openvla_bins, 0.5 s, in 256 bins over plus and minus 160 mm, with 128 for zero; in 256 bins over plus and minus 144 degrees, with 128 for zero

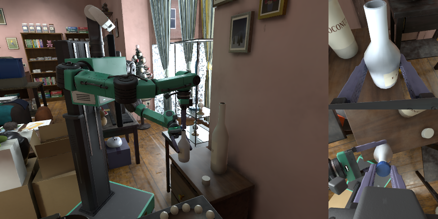R 94 76 902, 3 95 30, 3 30 -95, 28. L 102 202 936, 31 69 -66, -94 13 -31, 58. Camera 555, -3 -95 -30

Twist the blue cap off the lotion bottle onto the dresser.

130 123 120 130 132 121 58 163 124 137 128 122 126 152
